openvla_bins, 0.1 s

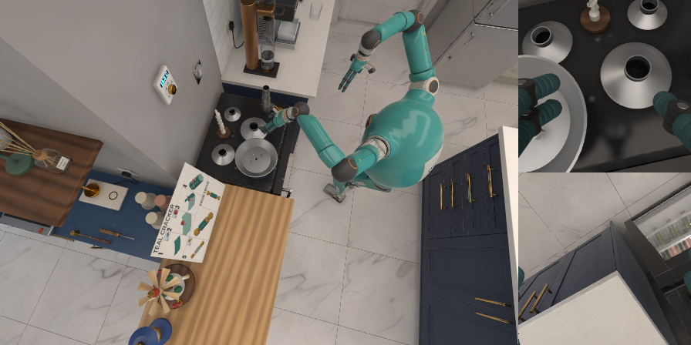R 469 -476 1189, 3 32 95, -69 69 -22, 126, tips 0 -75 146, 12 74 147, -12 74 147. L 37 -247 1156, -58 4 81, 47 -80 37, 74, tips 0 48 146, 12 -43 147, -12 -43 147. Base. Camera 2135, -3 -32 -95

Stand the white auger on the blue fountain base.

128 128 128 128 128 128 255 128 128 128 128 128 128 128 128 128 117 126 131 134 115 129 143 128 127 128 128 128 128 128 128 128 128 128 128
